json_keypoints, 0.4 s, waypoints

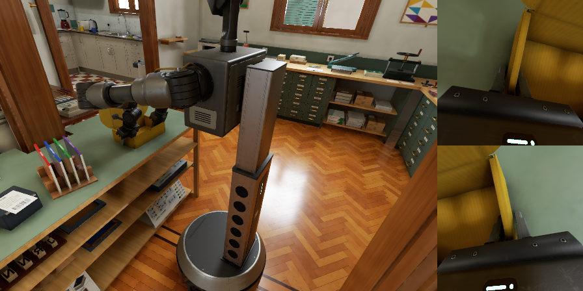R 595 -121 823, 45 1 -89, 2 -100 0, 24. L 591 118 822, 45 1 -89, 2 -100 0, 21. Base. Camera -362 817 1479, 40 -76 -52, -87 -49 5
{"right": {"points": [541.5, -121.6, 930.0, 595.0, -98.8, 822.8, 595.7, -142.4, 822.7]}, "left": {"points": [537.3, 117.6, 929.2, 591.7, 97.8, 822.1, 591.1, 138.7, 822.0]}, "base": [0.0, 0.0, 0.000]}

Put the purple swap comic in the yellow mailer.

{"right": {"points": [539.2, -121.4, 947.8, 594.9, -98.5, 841.7, 595.7, -142.1, 841.7]}, "left": {"points": [534.8, 117.1, 948.1, 591.5, 96.0, 842.2, 590.8, 139.7, 842.2]}, "base": [0.0, 0.0, 0.001]}
